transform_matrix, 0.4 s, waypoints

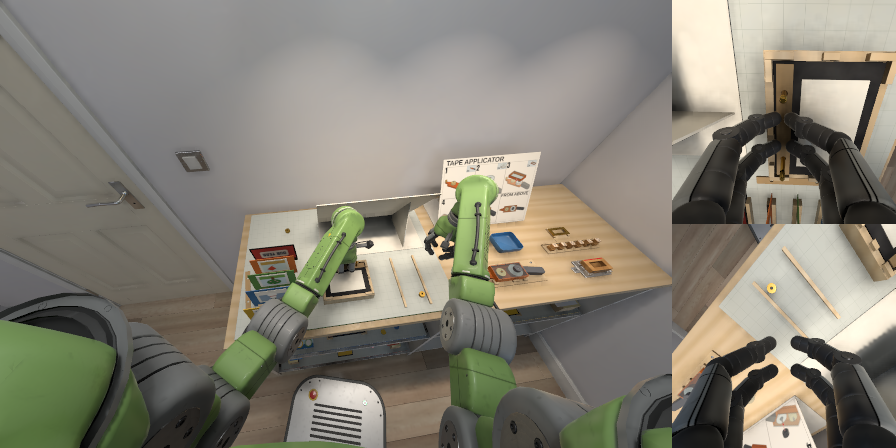R 541 -271 175, 0 0 -100, 46 89 0, 15, tips 18 -16 147, 18 15 146, -18 15 146, -18 -15 146. L 508 29 66, 2 1 -100, -97 -24 -2, 2, tips 18 7 147, 18 -11 147, -18 -11 147, -18 10 147. Base. Head 7 51. Camera 110 8 790, 63 8 -77, 12 -99 0
right matrix: -0.886 0.464 -0.003 0.541 0.464 0.886 0.004 -0.271 0.004 0.002 -1.000 0.175; gripper: 0.015; thumb: 0.018 -0.016 0.147; index: 0.018 0.015 0.146; middle: -0.018 0.015 0.146; ring: -0.018 -0.015 0.146
left matrix: 0.244 -0.969 0.023 0.508 -0.970 -0.244 0.008 0.029 -0.003 -0.024 -1.000 0.066; gripper: 0.002; thumb: 0.018 0.007 0.147; index: 0.018 -0.011 0.147; middle: -0.018 -0.011 0.147; ring: -0.018 0.010 0.147
base: 0.000 0.000 0.000
head: 0.125 0.882

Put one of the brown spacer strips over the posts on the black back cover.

right matrix: -0.886 0.464 -0.004 0.541 0.464 0.886 0.003 -0.272 0.004 0.001 -1.000 0.175; gripper: 0.016; thumb: 0.018 -0.016 0.146; index: 0.018 0.016 0.146; middle: -0.018 0.016 0.146; ring: -0.018 -0.016 0.146
left matrix: 0.244 -0.969 0.023 0.507 -0.970 -0.244 0.007 0.029 -0.002 -0.025 -1.000 0.069; gripper: 0.010; thumb: 0.018 0.015 0.147; index: 0.018 -0.015 0.147; middle: -0.018 -0.015 0.147; ring: -0.018 0.015 0.147
